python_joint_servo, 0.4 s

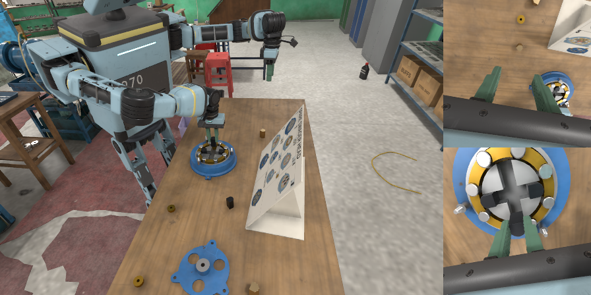R joints 88 -6 -106 84 -98 74 152, 344 108 97, 0 0 -100, -86 -50 0, 21. L joints 88 59 -65 95 87 -108 57, 460 378 319, -1 0 -100, 38 -93 0, 50. Torso joints 515. Base. Camera 971 -531 745, -53 58 -62, 77 63 -6
right.servo_j([1.542, -0.106, -1.851, 1.467, -1.717, 1.293, 2.661])
right.gripper.move(0.021)
left.servo_j([1.544, 1.023, -1.127, 1.661, 1.513, -1.879, 0.999])
left.gripper.move(0.050)
torso.move(0.515)
base.move(0.000, 0.000, 0.000)

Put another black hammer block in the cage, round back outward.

right.servo_j([1.534, -0.108, -1.856, 1.455, -1.721, 1.287, 2.652])
right.gripper.move(0.001)
